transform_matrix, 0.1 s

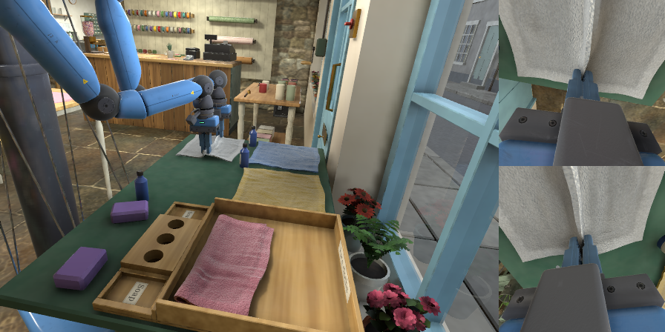R 414 171 811, 6 0 -100, 100 1 6, 9. L 413 369 810, 6 0 -100, -100 1 -6, 5. Base. Camera 704 -777 1189, -12 91 -40, 99 16 6
right matrix: -0.006 0.998 0.059 0.414 1.000 0.005 0.003 0.171 0.002 0.059 -0.998 0.811; gripper: 0.009
left matrix: -0.009 -0.998 0.055 0.413 -1.000 0.009 -0.004 0.369 0.004 -0.055 -0.998 0.810; gripper: 0.005
base: 0.000 0.000 0.000

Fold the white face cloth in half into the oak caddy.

right matrix: -0.001 0.992 0.127 0.415 1.000 0.001 0.000 0.171 0.000 0.127 -0.992 0.832; gripper: 0.007
left matrix: -0.004 -0.992 0.123 0.416 -1.000 0.003 -0.005 0.368 0.005 -0.123 -0.992 0.831
